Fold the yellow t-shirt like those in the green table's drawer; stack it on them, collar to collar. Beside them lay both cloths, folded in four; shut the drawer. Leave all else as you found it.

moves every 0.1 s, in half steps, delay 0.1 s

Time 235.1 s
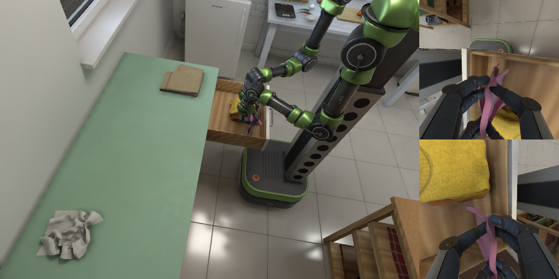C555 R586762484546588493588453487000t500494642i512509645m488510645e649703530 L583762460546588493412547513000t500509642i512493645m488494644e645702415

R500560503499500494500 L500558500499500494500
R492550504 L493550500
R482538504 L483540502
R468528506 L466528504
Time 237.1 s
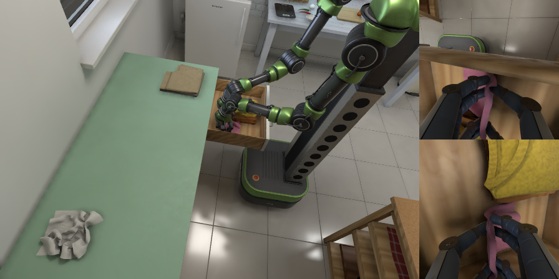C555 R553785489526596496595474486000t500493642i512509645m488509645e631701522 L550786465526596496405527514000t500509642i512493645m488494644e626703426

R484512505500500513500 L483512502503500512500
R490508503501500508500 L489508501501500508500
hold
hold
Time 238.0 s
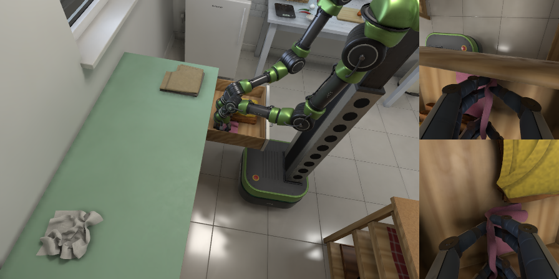C555 R550787489519598497597481486000t500493642i512509645m488509645e631701522 L547788465520598497403520514000t500509642i512493645m488494644e626703426

R485512506502500517500 L482510504502500517500
R484514505502500517500 L482512504503500520500
R484512505502500517500 L484512505503500520500
R486510505503500515500 L488510503503500515500
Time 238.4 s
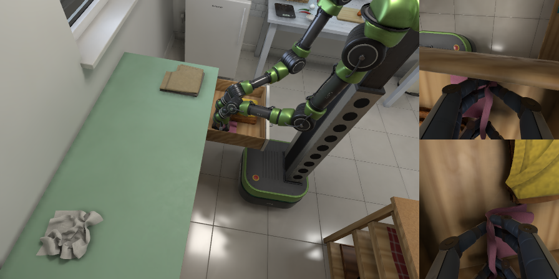C555 R547790490511599498598489486000t500493642i512509645m488509645e632701522 L544790466511599499402511514000t500509642i512493645m488494644e627703426

R491508505502500514500 L489508501501500511500
R495504504t500504498i500496498m500496498 L493504500501500508500t500496498i500503498m500502498
R498502503501500508500t500489502i500509501m500509501 L496500499501500508500t500510502i500489501m500488501
Rt500479503i500518501m500517501 Lt500519503i500480502m500479502
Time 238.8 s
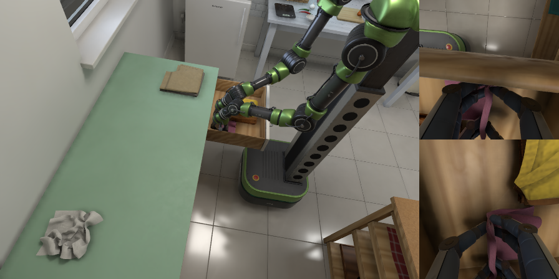C555 R546791490505600499599495486001t500492642i512510645m488510645e633701522 L542791466505600499401505514000t500510642i512492644m488492644e628703426

Rt500477504i500520502m500519502 Lt500521503i500478502m500478502
Rt500485502i500513501m500513501 L500498503t500514502i500486501m500486502
Lt500506501
hold
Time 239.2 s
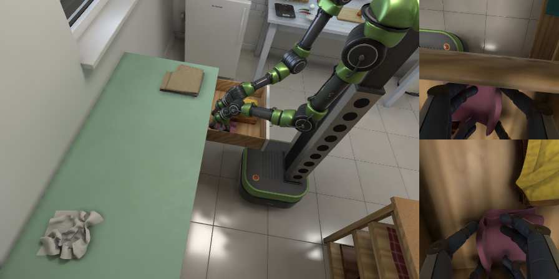C555 R546791490503600500599497486040t500471646i512528647m488527647e633701522 L542791466504600500401504514040t500529645i512472646m488472647e628703425

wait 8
R501498498
hold
hold
R501488498 L503490500499500502500
R503478500500500503500 L503478500500500503500
R504462501501500506500 L506462499501500506500
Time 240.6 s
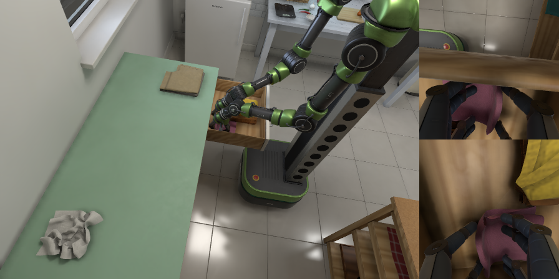C555 R545790490503600500599497486041t500471646i512528647m488528647e634701523 L542790466503600500401503514041t500530646i512472646m488472647e629703425

R507450500 L507448498501500506500
R510442500501500506500 L511442499501500506500
R513438500 L513438500
R516440502 L516440502
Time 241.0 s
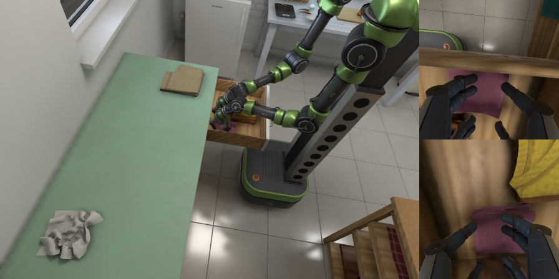C555 R546782490500600500599500486041t500471646i512528647m488528647e639702525 L543783466500600500401500514041t500530646i512472646m488472647e633703423

R518440503 L518440503
R518444503 L518444503
R518450503 L519450502
R516460502 L516460502
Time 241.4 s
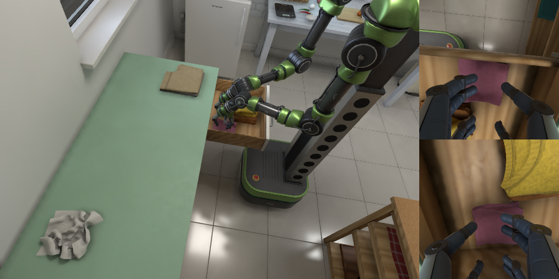C555 R549773490499600500599501486041t500471646i512528647m488528647e643703527 L545773467500600500401500514041t500530646i512472646m488472647e637703421

R514470501 L513470503
L509482502
R504490501
hold
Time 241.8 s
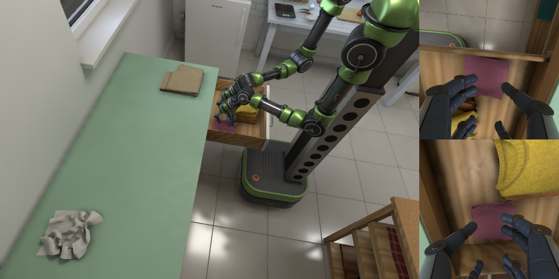C555 R551769491500600500599500486041t500471646i512528647m488528647e644703528 L547769467500600500401500514041t500530646i512472646m488472647e638703420

hold
hold
R505506494 L505490491
R505514486 L509482479
R508526476 L515468464
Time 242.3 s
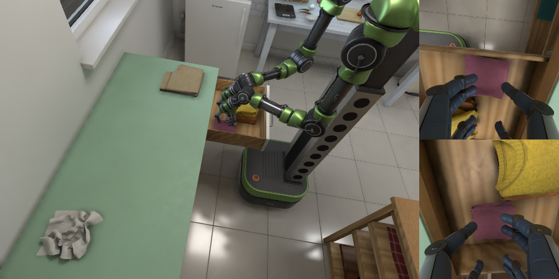C555 R551769490500600500599500486041t500471646i512528647m488528647e644703527 L547768466500600500401500514041t500530646i512472646m488472647e639703419

R512534469500500497500 L521458450
R512540464 L524450445
R512544464 L525446444
R514546463 L526442450
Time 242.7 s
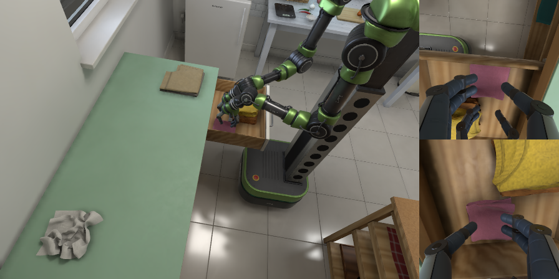C555 R552774486501600500599499486041t500471646i512528647m488528647e642703526 L550762459500600500401500514041t500530646i512472646m488472647e645702416

R515548464 L530440455
R514548465 L529436462
R514550468 L533434467
R514550473 L531436473
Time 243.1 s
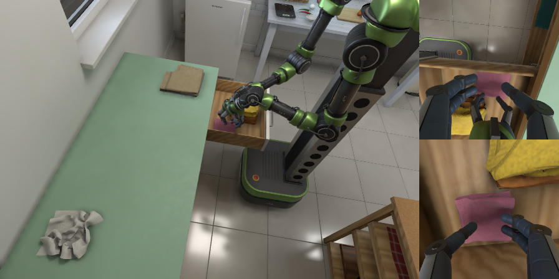C555 R554782480501600500599499486041t500471646i512528647m488528647e639702523 L555752452500600500401500514041t500530646i512472646m488472647e652701414

R510552477 L530440478
R505550486 L523452483
R505548494 L517462488
R503538500 L510476493
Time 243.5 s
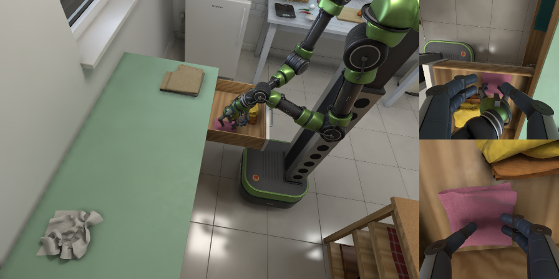C555 R555791476501600500599499486041t500471646i512528647m488528647e636702520 L559743448500600500401500514041t500530646i512472646m488472647e656701413

R502528501
R502516501
hold
hold
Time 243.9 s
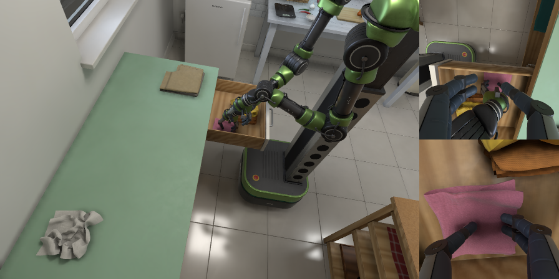C555 R555795476501600500599499486041t500471645i512528647m488528647e635701519 L560741447500600500401500514041t500530646i512472646m488472647e656701413

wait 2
R502504501
R502506501t500501500
R498506503
R492506504i500499500m500499500
R484506505
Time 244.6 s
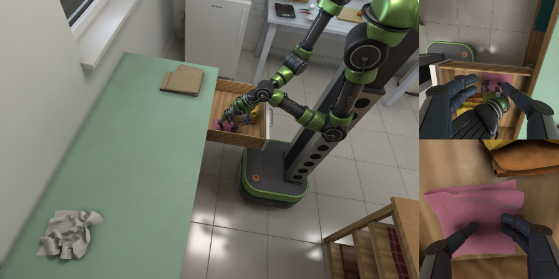C555 R555795476501600500599499486040t500471645i512529646m488529646e634701519 L560741447500600500401500514041t500530646i512472646m488472647e656701413

R475506506
R471506508t500499500
R470506510m500499501
R470506510t500498501i500498501
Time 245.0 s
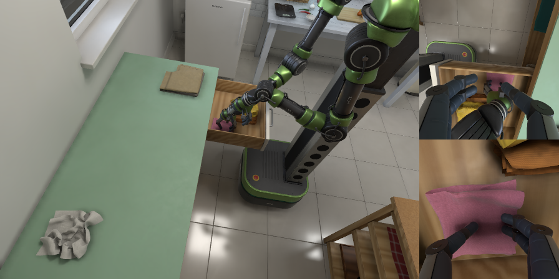C555 R551795477502600500599498486039t500473645i512529646m488528646e631700518 L560741447500600500401500514041t500530646i512472646m488472647e656701413

R470506510
R473506509t500498501
R474506508t500498500m500498500
R480506507m500498500
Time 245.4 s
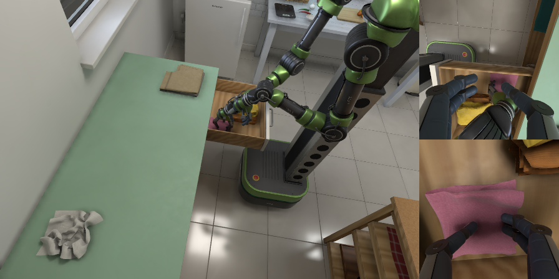C555 R546795478502600500599498486040t500472646i512529647m488529647e627699516 L560741447500600500401500514041t500530646i512472646m488472647e656701413

R485506506t500498500
Rt500498500m500498500
R498504503
R500492503m500498500
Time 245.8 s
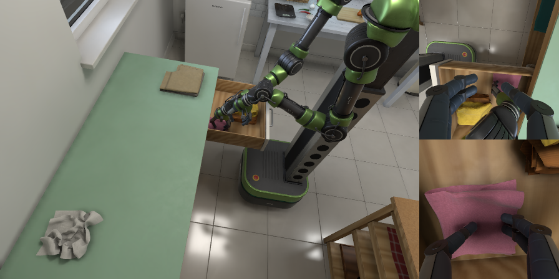C555 R544795478502600500599498486041t500470645i512528647m488528647e625698515 L560741447500600500401500514041t500530646i512472646m488472647e656701413

R502476504i500498500m500498500
R503452502
R506430502t500501500m500501500
R514418508i500501500
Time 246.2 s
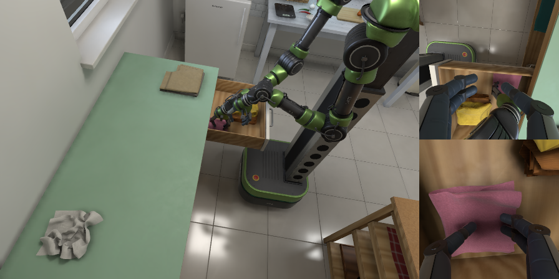C555 R544791478501600500599499486040t500469645i512527647m488527647e629700517 L559741447500600500401500514041t500530646i512472646m488472647e656701413

R521416516
R527418524t500501500
R531422529 L502500501
R532428530
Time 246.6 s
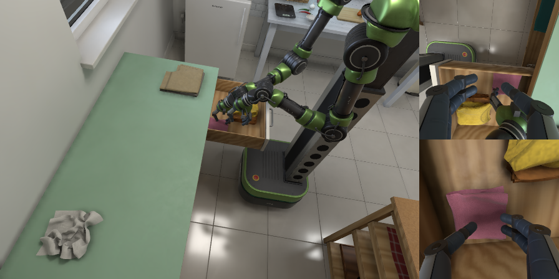C555 R547778481501600500599499486040t500471645i512528647m488528647e637702522 L560741447500600500401500514041t500530646i512472646m488472647e656701413

R532436530
R529448525
R523462520
R513478513
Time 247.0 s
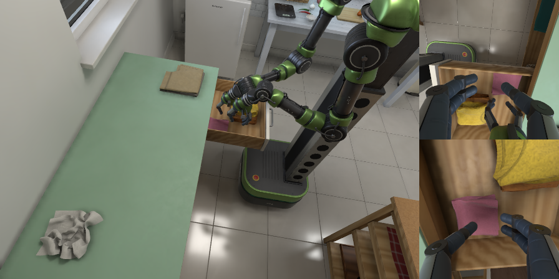C555 R551768485501600500599499486040t500471645i512528647m488528647e643703526 L560741447500600500401500514041t500530646i512472646m488472647e656701413

R508490506
hold
hold
hold
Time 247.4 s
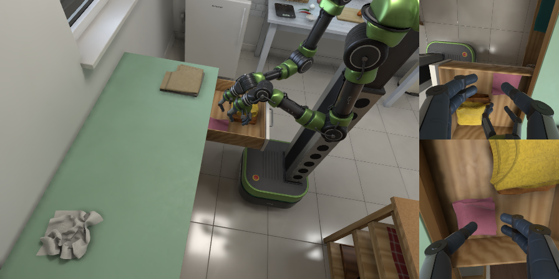C555 R552766486501600500599499486040t500471645i512528647m488528647e644703527 L559741447500600500401500514041t500530646i512472646m488472647e656701413

R502482501t500502499i500497499m500498499 L497494498500496500500t500498499i500501500m500502499
R503464502t500508498i500493498m500494498 L490490493500492500500t500491498i500506499m500507498
R506438505t500503499i500497499m500497499 L481484488500484500500t500497499i500502500m500503499
R508420506t500508498i500494499m500494499 L475478483500480500500t500491498i500507499m500507499
R511406506t500498501i500502501m500501501 L470474480500476500500t500502501i500499501m500498501
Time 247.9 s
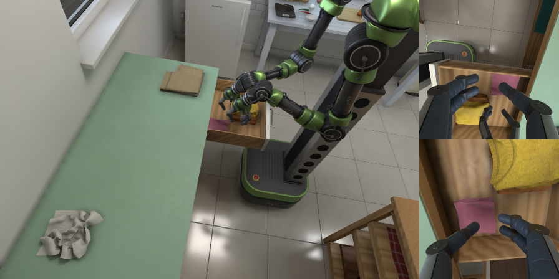C555 R553760487501600500599499486031t500476644i512523646m488524645e645703527 L558740446500600500400500509032t500525644i512475646m488476645e653701415

R514402505500498500500m500502501 L469474478500474500500i500499501m500498501
R516408502500496500500 L470474480499476502500
R517418501t500498501 L475478483499478502500
R516434499502496501500 L480480487499482502500
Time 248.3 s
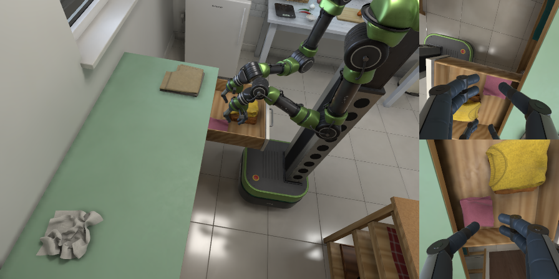C555 R555745487501600500599499487034t500474645i512525647m488525646e646703528 L553736443500600501400500496034t500526645i512475647m488475646e649702417

R514450498500496503500 L485486491500486500500
R508470499
R506484499500498500500
hold
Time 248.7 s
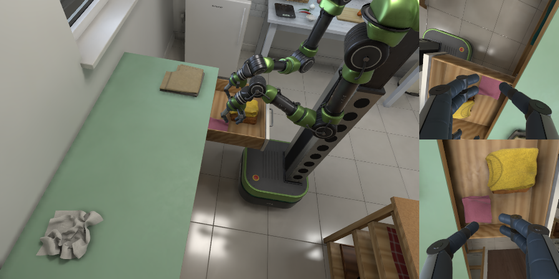C555 R556738487500600500599500489035t500474645i512525647m488525646e646703528 L550734441500600500401500488034t500526645i512475647m488475646e646702418

hold
L503498500
hold
B501503500
B505510500
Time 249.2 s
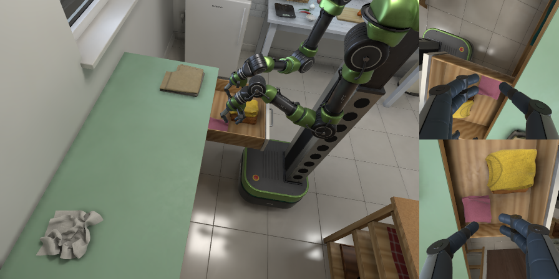C555 R556737487500600500599500489035t500474645i512525647m488525646e646703528 L550734441500600500401500488034t500526645i512475647m488475646e646702418

B510521500
B515532500
B520542501
B524551501
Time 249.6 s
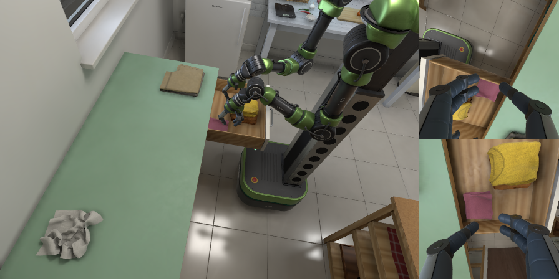C555 R551737479500600500599500489035t500474645i512525647m488525646e638703517 L545733433500600500401500488034t500526645i512475647m488475646e639702407

B526557501
B528560500
B529562501
B529562501
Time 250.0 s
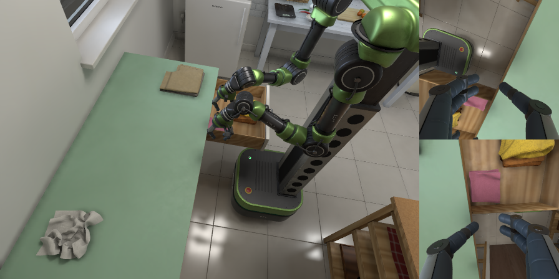C555 R536737456500600500599500489035t500474645i512525647m488525646e624703494 L530734410500600500401500488034t500526645i512475647m488475646e624702384

B527559501
B525554500
L503498502 B523548500
B519540501
